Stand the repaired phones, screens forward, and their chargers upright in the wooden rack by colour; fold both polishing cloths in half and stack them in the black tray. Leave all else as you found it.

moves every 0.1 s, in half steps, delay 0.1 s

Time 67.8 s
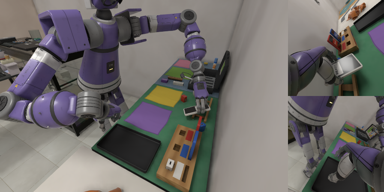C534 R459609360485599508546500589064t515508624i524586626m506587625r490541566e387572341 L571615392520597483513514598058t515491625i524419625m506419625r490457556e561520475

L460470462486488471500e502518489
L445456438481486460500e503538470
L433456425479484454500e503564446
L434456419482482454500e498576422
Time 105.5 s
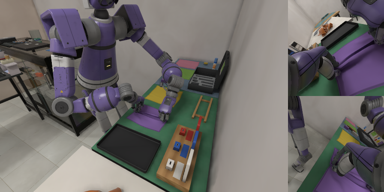C534 R486635413501600501549499587000t517537622i523551623m504542623r490542557e406598378 L524635392499600499549502587000t516465622i523452625m507453624r490460561e533581485

Rr500501499 Lt501485495r500499497
Rt500511497i499494498r500501500
Lr500499498
Rt500511496i499493498 Lt501485495
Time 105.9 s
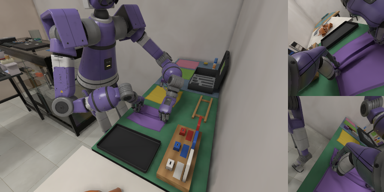C534 R486635413501600501549499587000t517537622i523550624m505542623r490543556e406598378 L524635392499600499549502587000t516465623i525454624m503456623r490458557e533581485

Lr500499499
Rt500512496
hold
hold
Ri498493497
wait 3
R498498501t500508497i499495498m500498498 L501502502
R498492501t499495500i501509501m502512502r500499503 L501500502502500499500
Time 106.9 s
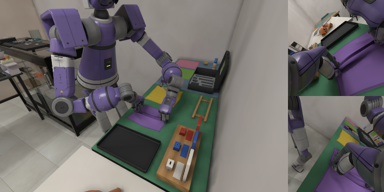C534 R486635413501600501549499587000t516539622i523550624m505541623r490543556e406598378 L524635392499600499549502587000t516465623i525454624m503456623r490457556e533581485

R501486502t499477503i502525502m501533505r500499505 L501498502
R501484502t499468503i501529501m502543504r501497508 L501496502502500499500
R500490500501500502500i499523500m501529500r500498507
Rt500487500i499515499m501518498r500499505
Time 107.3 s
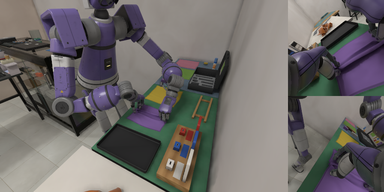C534 R486632413500600500549499587046t515515625i525575626m506577627r490541563e406598377 L525635392500600500549500587000t517465623i525454624m503456623r490457556e533581485

Rm500506499
Rm500503500
hold
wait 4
R502506499
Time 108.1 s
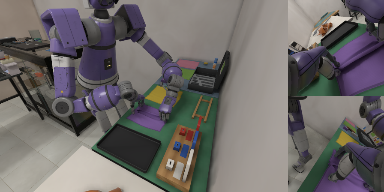C534 R486632413500600501549499587064t515507625i524586625m506587625r490540566e407598377 L525635392500600500549500587000t517465623i525454624m503456623r490457556e533580485

R502518496497500500500
R499522496
R499516498
R500508500
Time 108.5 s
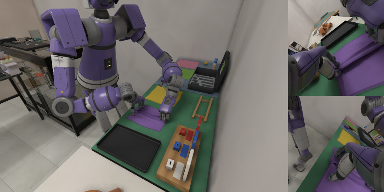C534 R487635413500600500549500587064t515507625i524586625m506587625r490540566e406598377 L525635392500600500549500587000t517465623i525454624m503456623r490457556e533580485

hold
R499506498
hold
Ri500501500
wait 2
R500502500500500500500t500505500i500495500m500495500
R499504498
Ri500495500
